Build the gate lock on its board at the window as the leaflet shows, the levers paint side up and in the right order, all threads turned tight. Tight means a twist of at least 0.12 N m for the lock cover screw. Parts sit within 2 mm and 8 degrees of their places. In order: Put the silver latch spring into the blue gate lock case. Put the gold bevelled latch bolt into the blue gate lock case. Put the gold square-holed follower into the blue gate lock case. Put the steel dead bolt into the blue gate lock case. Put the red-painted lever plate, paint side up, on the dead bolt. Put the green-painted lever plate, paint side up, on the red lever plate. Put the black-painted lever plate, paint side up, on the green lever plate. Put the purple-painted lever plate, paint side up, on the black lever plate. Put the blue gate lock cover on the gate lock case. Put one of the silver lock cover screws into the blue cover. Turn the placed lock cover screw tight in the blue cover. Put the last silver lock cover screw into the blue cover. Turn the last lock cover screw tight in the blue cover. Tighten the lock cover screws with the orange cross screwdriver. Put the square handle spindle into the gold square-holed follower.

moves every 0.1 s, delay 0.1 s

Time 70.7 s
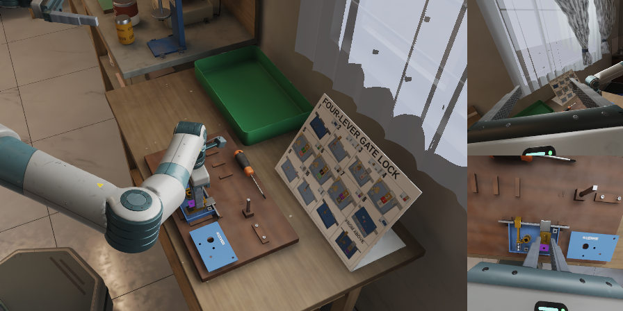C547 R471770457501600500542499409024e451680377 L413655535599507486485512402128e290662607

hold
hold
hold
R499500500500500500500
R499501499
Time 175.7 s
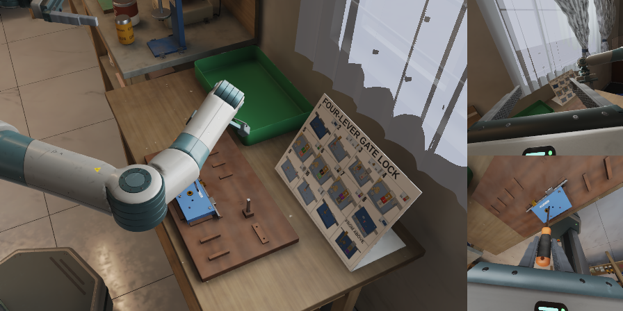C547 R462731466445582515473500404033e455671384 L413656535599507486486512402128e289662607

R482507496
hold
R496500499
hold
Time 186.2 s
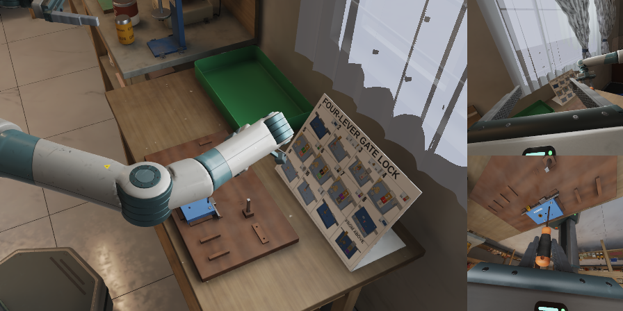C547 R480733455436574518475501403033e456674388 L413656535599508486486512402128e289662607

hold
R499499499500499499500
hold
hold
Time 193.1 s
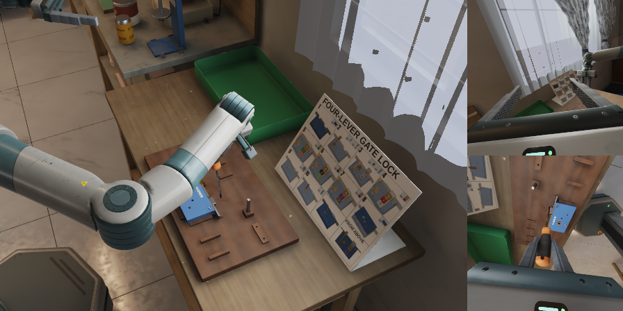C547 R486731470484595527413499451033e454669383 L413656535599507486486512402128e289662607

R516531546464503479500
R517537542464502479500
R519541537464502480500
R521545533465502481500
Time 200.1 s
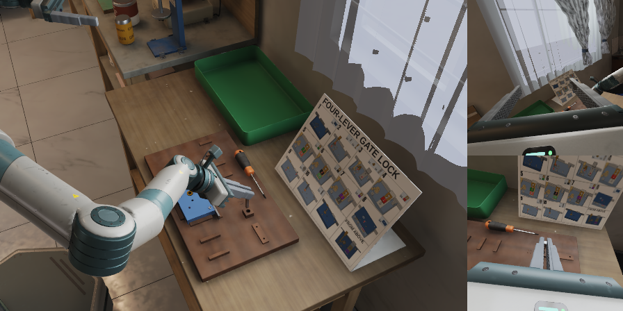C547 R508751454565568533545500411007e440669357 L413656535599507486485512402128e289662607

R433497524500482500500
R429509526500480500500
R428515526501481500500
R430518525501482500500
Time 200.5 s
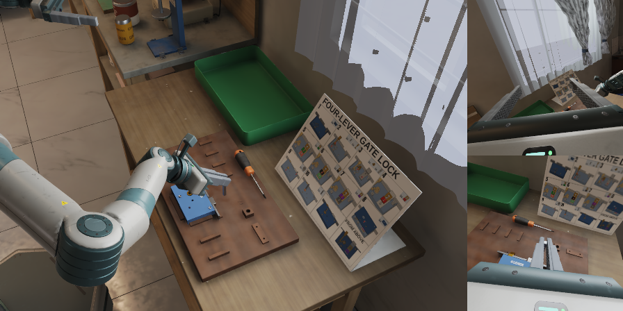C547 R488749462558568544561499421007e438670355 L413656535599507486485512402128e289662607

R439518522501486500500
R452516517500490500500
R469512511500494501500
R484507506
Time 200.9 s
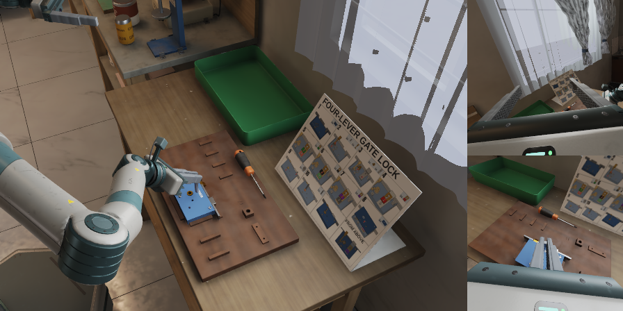C547 R470755469551568553572499431007e440671358 L413656535599507486485512402128e289662607

hold
hold
hold
hold
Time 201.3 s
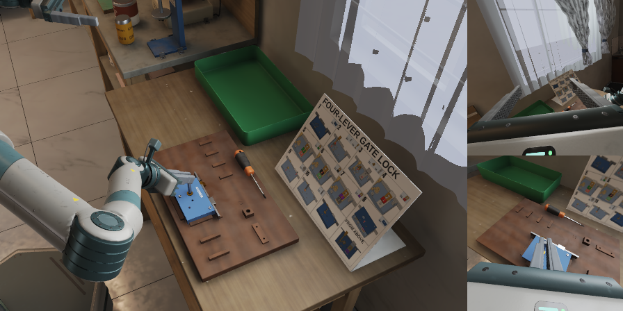C547 R467757469549568554574500432007e440671358 L413655535599507486485512402128e290662607

R498500500500499499500
R497501500
R497503500
R497503500
R498504500
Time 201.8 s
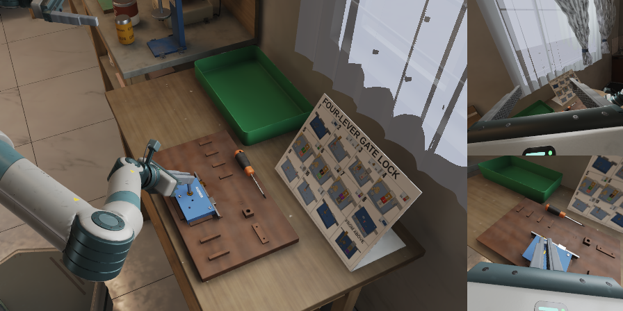C547 R467758470549568554574500433007e441672358 L413656535599507486485512402128e290662607

R498504500
hold
hold
hold
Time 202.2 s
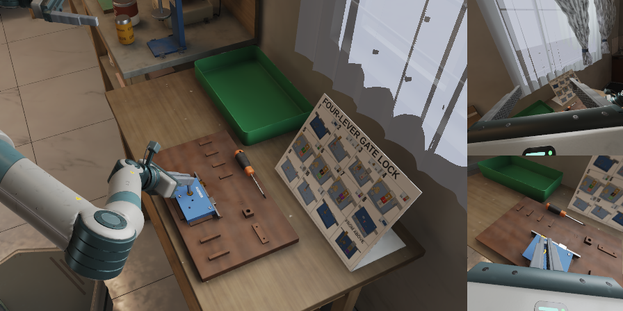C547 R467759470549568554574500433007e441672359 L413656535599507486485512402128e290662607

hold
R499502500
R499505500
R499507500
R499507500
R498506500
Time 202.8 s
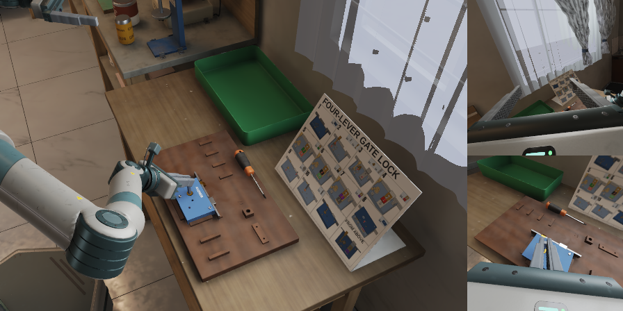C547 R467760470549568554574500433007e442673360 L413656535599507486485512402128e290662607

R498505500
hold
hold
hold
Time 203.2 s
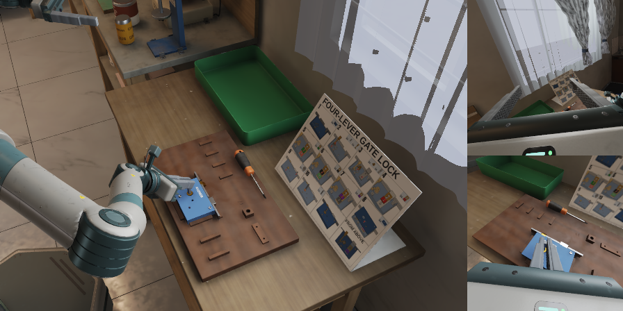C547 R467763470550568554574500433007e442673361 L413655535599507486485512402128e290662607

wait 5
R499500500500500500533
hold
hold
hold
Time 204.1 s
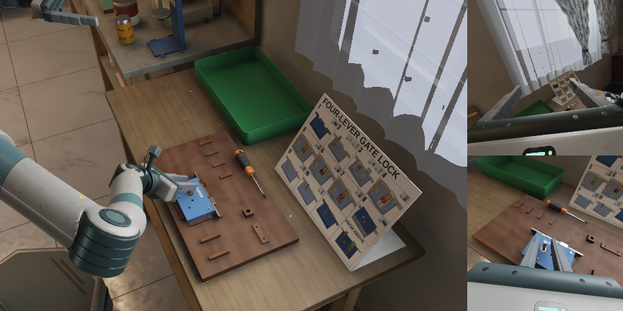C547 R467763470549568554574500433040e442673361 L413656535599507486485512402128e290662607

R497492495
R493480488
R493464479
R497450473
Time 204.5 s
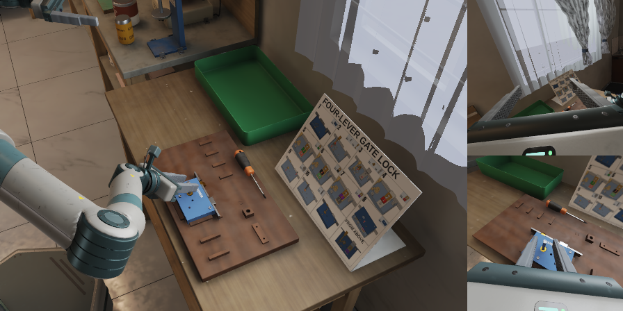C547 R466760468549568554574500433040e439671356 L413656535599507486485512402128e290662607

R505440470
R513436471
R518439474e461485464
R519445479e468490473
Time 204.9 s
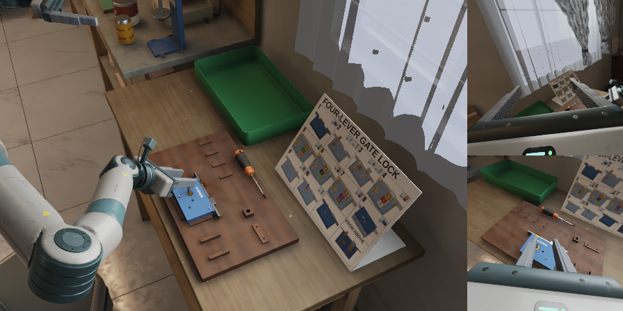C547 R467744459550568554574500433040e429666344 L413655535599507486485512402128e289662607

R516458485e479494484
R509475492e490495493
Re497496497
hold
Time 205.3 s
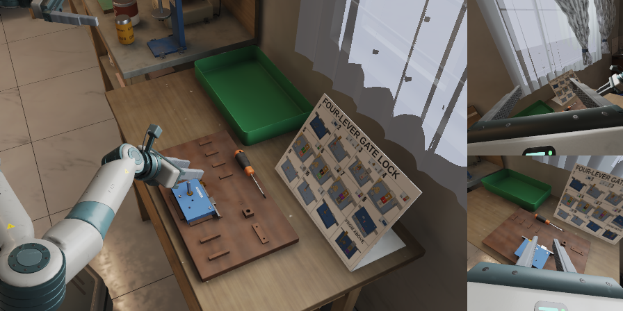C547 R473729454549568554574500433040e420663337 L413655535599507486486512402128e289662607

R499498500
R499498500
hold
hold
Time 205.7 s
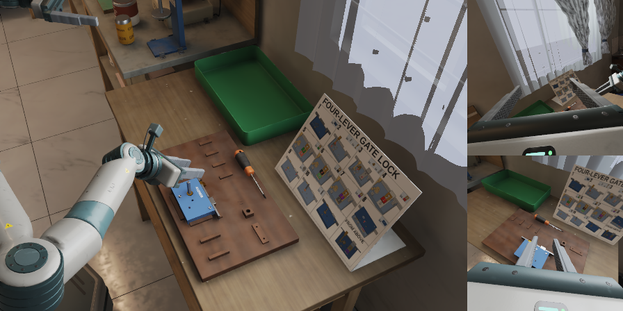C547 R473729453549568554574500433040e420663337 L413656535599507486485512402128e289662607

hold
hold
hold
hold
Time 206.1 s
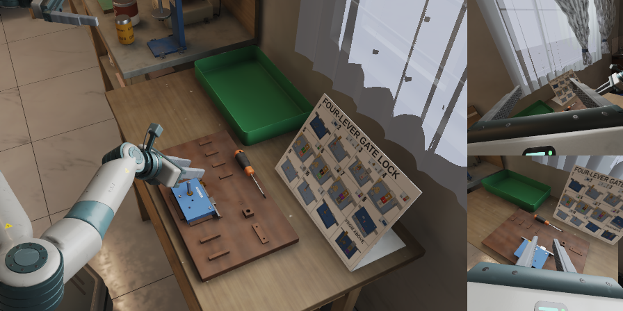C547 R473729453549568554574500433040e420663337 L413656535599507486485512402128e289662607

done
